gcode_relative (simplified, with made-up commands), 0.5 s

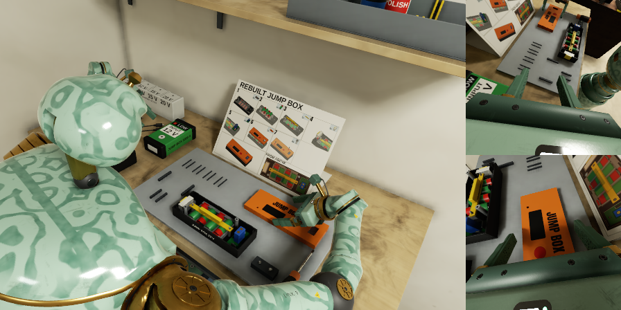R 597 -99 51, -9 78 -62, 99 11 0, 110. L 454 401 201, 25 -77 -58, -95 -30 0, 54. Base. Camera -56 -440 804, 59 52 -61, 69 -72 5

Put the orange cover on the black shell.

T1 G91 G1 X0.2 Y-0.5 Z-17.7 A-0.7 B0.0 C0.0 S110.0
